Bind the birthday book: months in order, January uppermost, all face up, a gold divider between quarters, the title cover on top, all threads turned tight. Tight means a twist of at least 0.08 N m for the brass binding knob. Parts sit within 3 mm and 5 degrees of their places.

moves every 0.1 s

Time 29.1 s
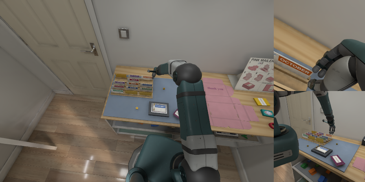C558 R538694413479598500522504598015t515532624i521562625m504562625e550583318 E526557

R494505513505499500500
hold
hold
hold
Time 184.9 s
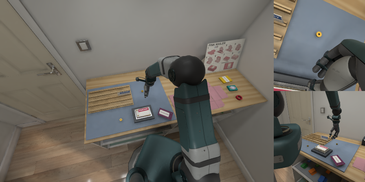C558 R518685356488580441516560578016t515531624i521562625m504561626e539562304 E526557

R482499495500496500500 B501500483
R483500495500497500500 B501500484
R485500495500497500500 B501500486
R486500495500497500500 B501500487
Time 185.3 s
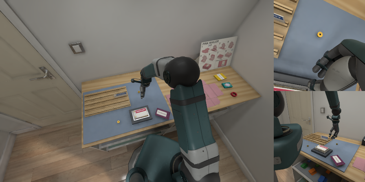C558 R511685354491580440512560579016t515531624i521562625m504561626e535562303 E526557

R486500496500497500500 B501500488
R487500496500497500500 B501500488
R489499496500498500500 B501500490
R490499496500498500500 B500500491
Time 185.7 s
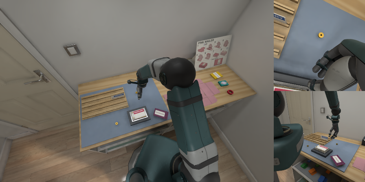C558 R506685352494580440509560579016t515531624i521562625m504561626e532562302 E526557

R491500497500498500500 B500500493
R492500497500498500500 B500500494
R493500497 B501500495
R494500498500499500500 B501500496
